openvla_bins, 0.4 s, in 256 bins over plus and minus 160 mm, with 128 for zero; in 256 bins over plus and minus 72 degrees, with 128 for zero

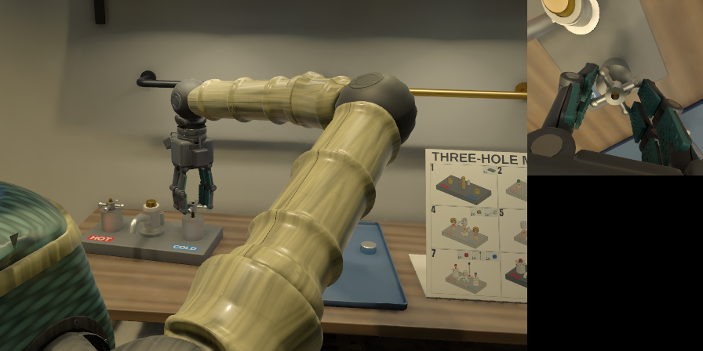R -159 58 1181, -2 95 30, 83 -15 53, 50. Base. Camera 536, 2 -95 -30

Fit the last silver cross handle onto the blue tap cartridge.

128 140 132 128 128 128 91 128 128 128
